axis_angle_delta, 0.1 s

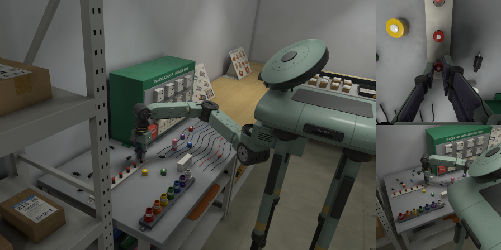R 751 105 49, 0 0 -100, 100 0 0, 14. Base. Camera -9 1142 857, 40 -81 -43, -88 -48 8

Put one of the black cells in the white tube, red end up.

position: 0.0 0.0 0.6; gripper: 1.1
base: 0.0 0.0 0.0
